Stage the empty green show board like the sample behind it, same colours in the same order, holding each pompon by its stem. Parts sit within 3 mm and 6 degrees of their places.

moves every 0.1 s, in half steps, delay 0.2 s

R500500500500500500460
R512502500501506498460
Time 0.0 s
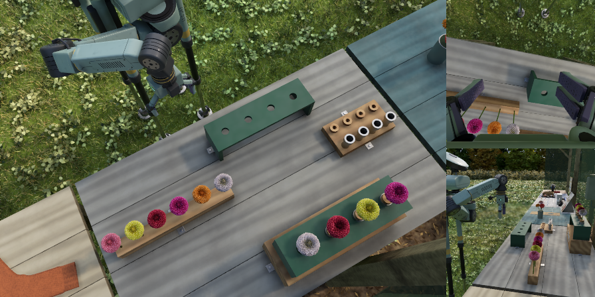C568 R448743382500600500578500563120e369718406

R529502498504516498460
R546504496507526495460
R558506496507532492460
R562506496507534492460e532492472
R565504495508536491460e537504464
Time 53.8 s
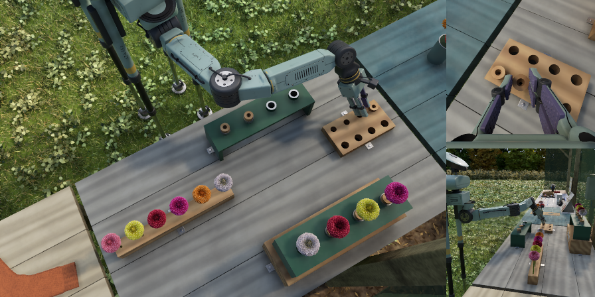C568 R605782394548582467443500418029e489738390

R428436498
R411450498e431476463
R404464498
R400476498
R397482499
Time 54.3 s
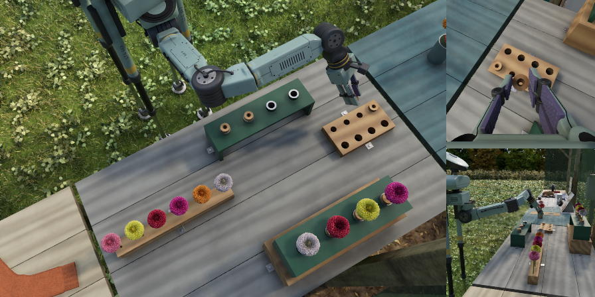C568 R589763394548581467443500418029e476728384

R393490499
R393496499
R395502498
R394506500
R394508500
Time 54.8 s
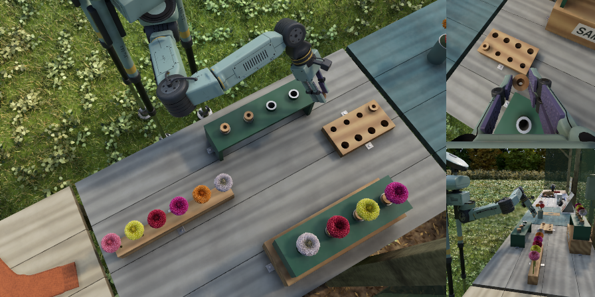C568 R561758395548581467443500418029e452725375

R395510498
R400512498
R415518500
R443526500e445526499
R468524500e471524498
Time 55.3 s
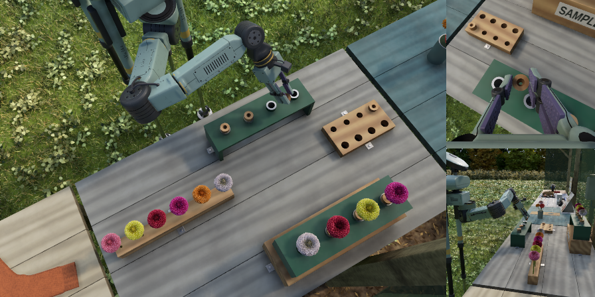C568 R531760395548581467443500418029e422729373

R487512499
hold
hold
hold
R502512501
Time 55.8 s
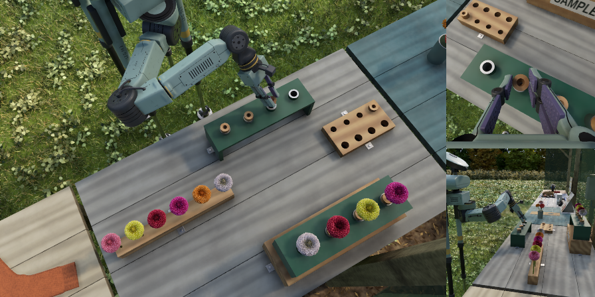C568 R525764395548582467443500418029e418732372

R502524501
R502526501
R500522500
R499514502
hold
R500500500
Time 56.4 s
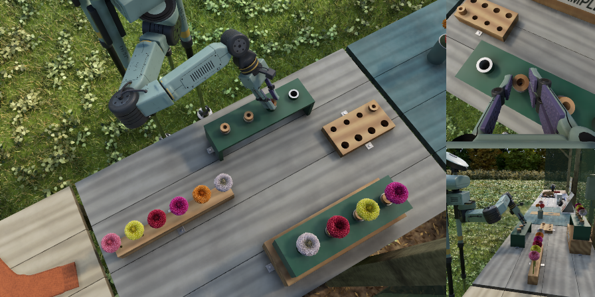C568 R525769395548582467443500418029e418735372

hold
R500500500500500500513
hold
hold
hold
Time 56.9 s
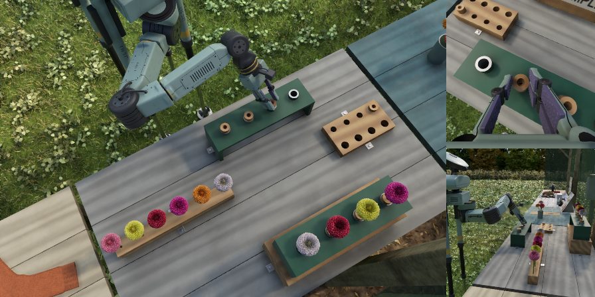C568 R525770395548582467443500418036e418735372

R500496500
R500474500
R505450503
R537454507
R573472509
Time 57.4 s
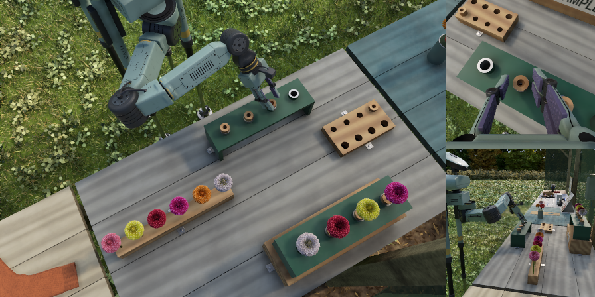C568 R525766395548582467443500418042e418734372

R596494509
R603506508
R605510509
R607512510
R605514509
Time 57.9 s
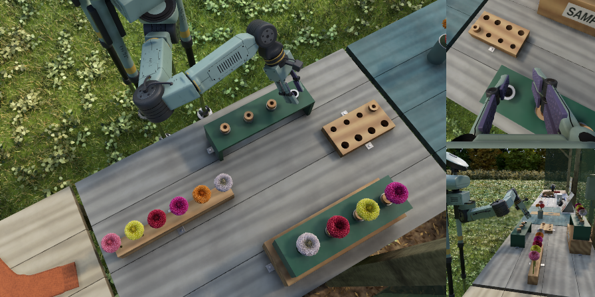C568 R550762397547582467443500418042e443726373

R605512509
R605512509499500497500
R606512508
R608514509
R610514510
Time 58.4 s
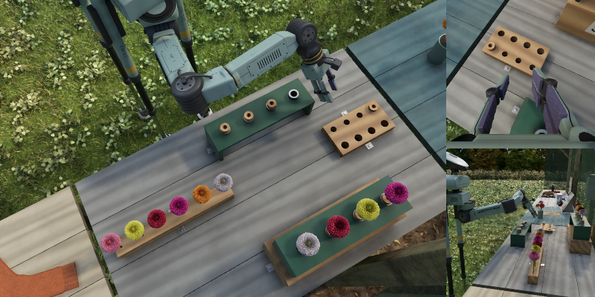C568 R579765399547582467443500418042e469727380

R605514509
R603514508498500496500
R602520507
R594528505
R568548502
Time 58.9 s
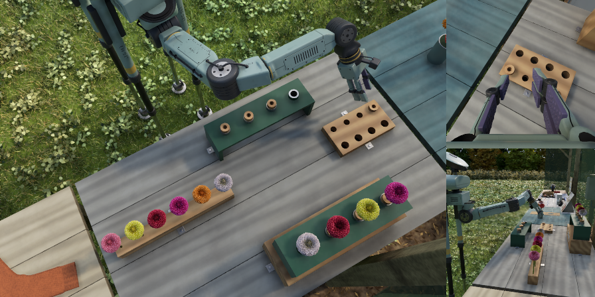C568 R608769401548581467443500418042e493731395

R539566497
R517574494
R506570494
R500558496
R499540497
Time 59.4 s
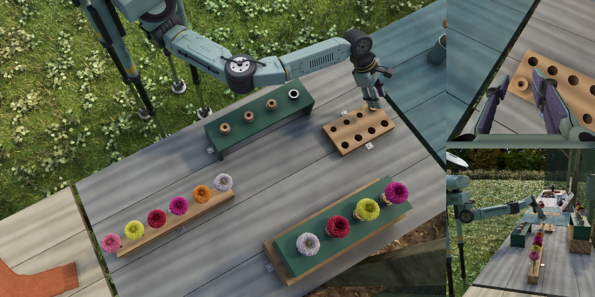C568 R618785401548581467443500418042e501740400

R500524500
R500508500
hold
hold
R500500500500500500478
R500498500
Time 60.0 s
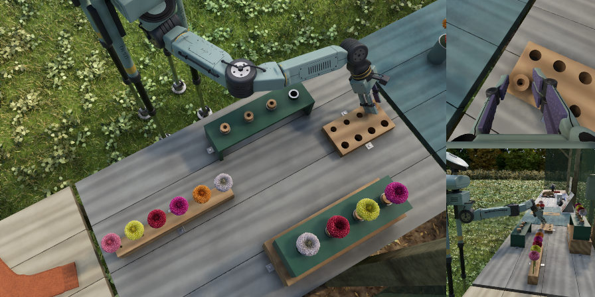C568 R618791401548581467443500418042e500743400

hold
hold
hold
R500496500
R500470500
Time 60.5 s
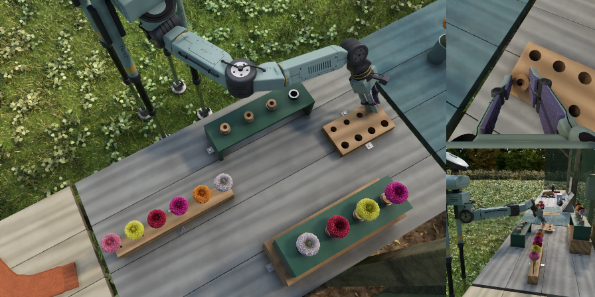C568 R618791401549581467443500418030e500743400

R498440499
R488416500
R477408501
R455414502
R432424503
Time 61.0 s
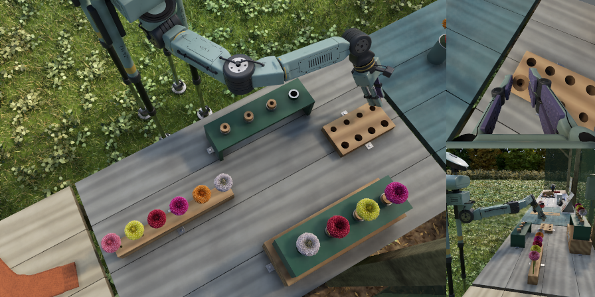C568 R616777401549581466443500418029e499737400

R413444503
R403460505
R396472505e427482451
R391480505
R392492503
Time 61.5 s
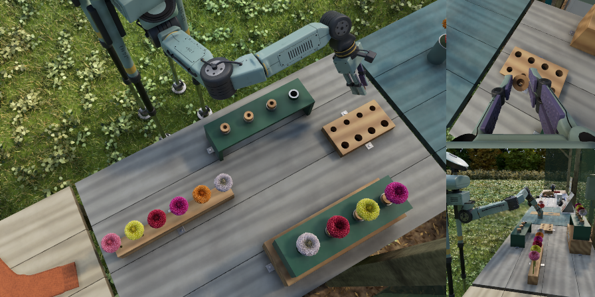C568 R595760402549580466443500418029e485726390

R391500505
R391506505
R389508506
R391510505
R403514505
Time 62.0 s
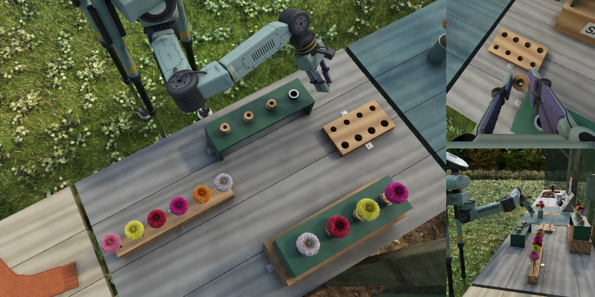C568 R565759404549580466443500418029e462723378

R424524505
R451528502
R477520501
hold
hold
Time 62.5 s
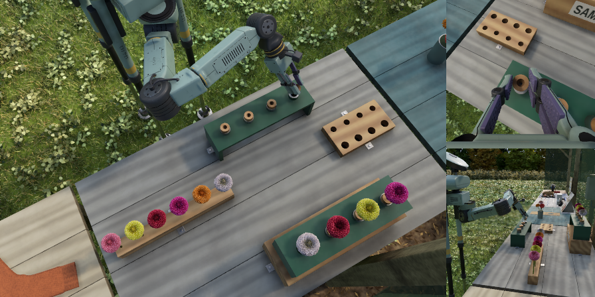C568 R545764405549581466443500418029e442726373

hold
R502512501
R501522503
R501526503
R500524500
R500514500
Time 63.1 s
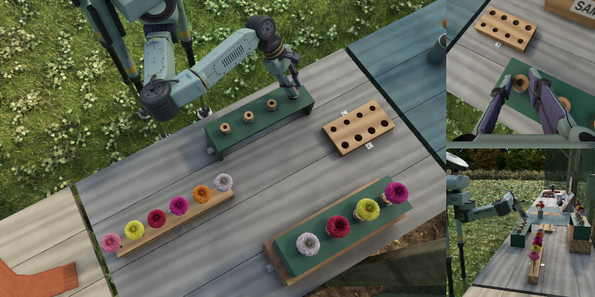C568 R545766406548581466443500418029e443726373

hold
hold
R500502500499500502513
hold
R500500500
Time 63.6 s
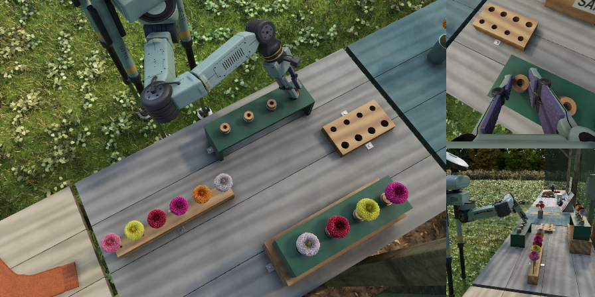C568 R545769406549581466443500418029e443728373

hold
R500494500
R500474500501504498500
R500454500498508496500
R501456498492518493500
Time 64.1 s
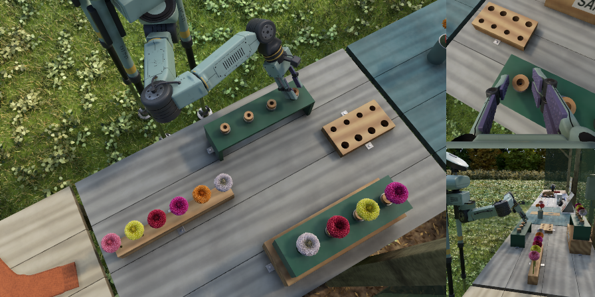C568 R545769406548581466443500418042e443726373

R501472498487528490500
R501480498485532487500
R499482497485532487500
R499482497486532488500
R499482497486532488500
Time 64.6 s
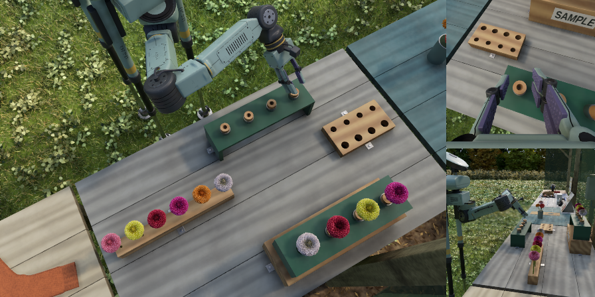C568 R545760405546574451428498430042e448718377

R498484499488526489500
R498486499491520492500
R500492500493512496500
hold
R500500500500500500500
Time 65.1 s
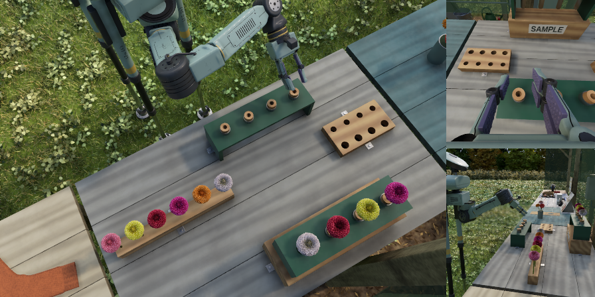C568 R545755405538563432413500451042e457710383

hold
hold
B495495500
B486487500
B477479500
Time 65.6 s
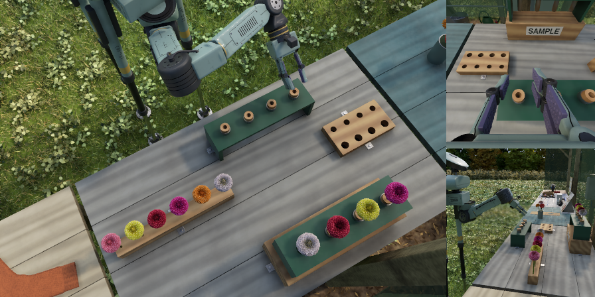C568 R545755405537562431412500453042e458709384

B470472500
B464466500
B462464500
B462464500
B465467500
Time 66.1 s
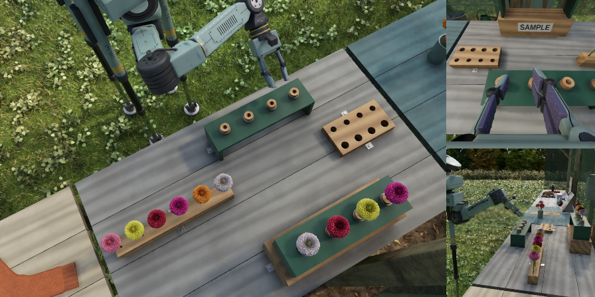C568 R527755407537562431412499453042e441709386

B470472500
B477479500
B487488500
hold
hold
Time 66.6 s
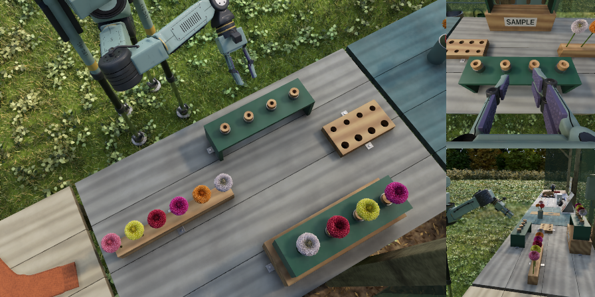C568 R503755410537562431412500453042e417709389

hold
hold
hold
hold
hold
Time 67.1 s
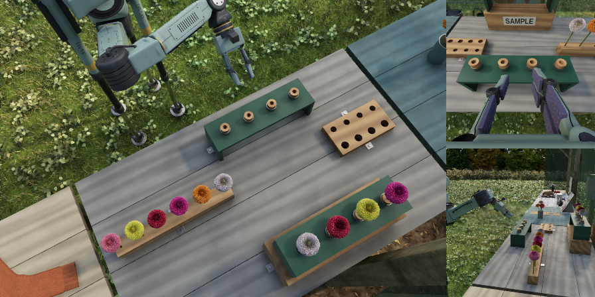C568 R502755411537562431412500453042e415709389

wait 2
R500498500e497506501
Re496512502
Re495514504
Re495514504
Re495518504
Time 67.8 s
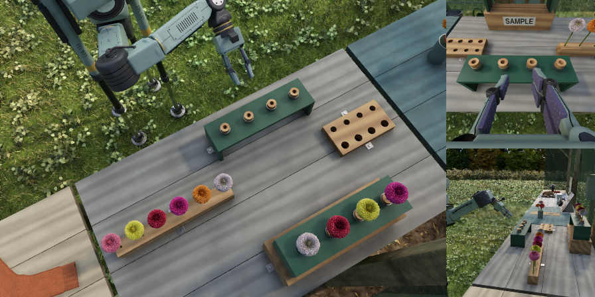C568 R502755411537562431412500453042e415711390

Re494520506
Re494522506
Re494524506
Re494524506
Re493526508
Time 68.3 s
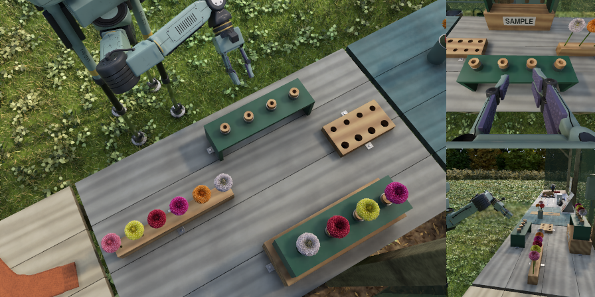C568 R502755411537562431412500453042e413716391

Re493528508
Re495528509
Re495528509
Re495528509
Re497530510
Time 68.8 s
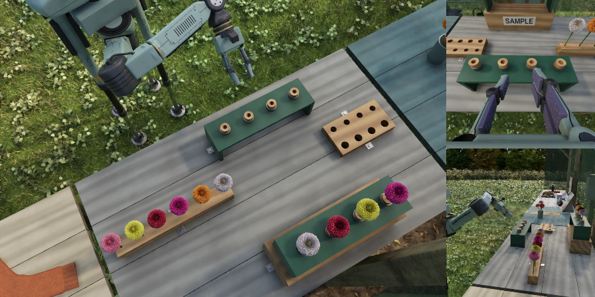C568 R502755411537562431412500453042e412725393

Re498530508
Re501532507
Re503534506
Re506536506
Re507532504
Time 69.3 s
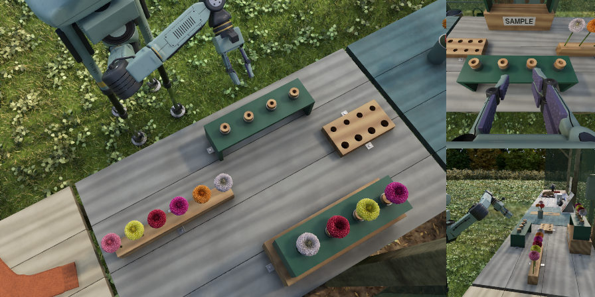C568 R502755411537562431412500453042e411733395

Re505528503
R500502500e505524503
Re505520503
hold
Re502510501
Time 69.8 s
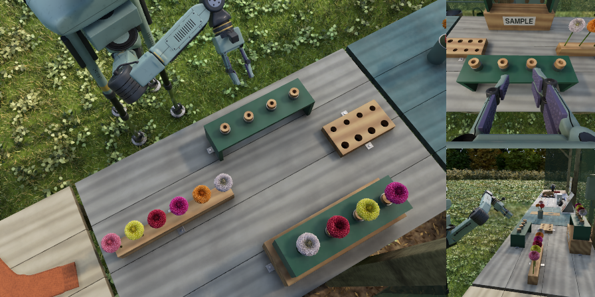C568 R502755411537562431412499453042e413741396

R500502500
hold
R500500500
hold
hold
